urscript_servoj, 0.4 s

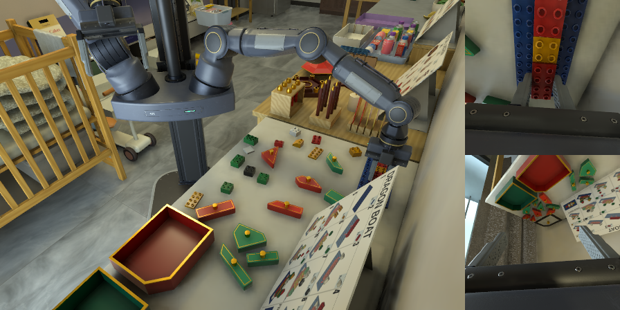R joints -13 13 27 100 -48 51 45, 494 -52 437, 63 12 -77, -19 98 0, 110. L joints 48 68 15 29 -22 69 -75, 525 633 49, 10 -7 -99, 57 82 0, 30. Torso joints 544. Base. Camera 1154 158 692, -78 4 -63, 8 100 -3
servoj([-0.2263, 0.2227, 0.4645, 1.7425, -0.8449, 0.8974, 0.7879]) # right
rq_move(0) # right
servoj([0.8450, 1.1852, 0.2532, 0.5047, -0.3862, 1.2053, -1.3069]) # left
rq_move(185) # left
set_torso([0.544])
set_base([0.000, 0.000, 0.0000])

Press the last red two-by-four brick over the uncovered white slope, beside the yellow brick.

servoj([-0.2280, 0.2287, 0.4640, 1.7378, -0.8475, 0.8992, 0.7890]) # right
servoj([0.8446, 1.2328, 0.2507, 0.4587, -0.3865, 1.2021, -1.3174]) # left
rq_move(254) # left
set_base([0.000, 0.000, -0.0002])
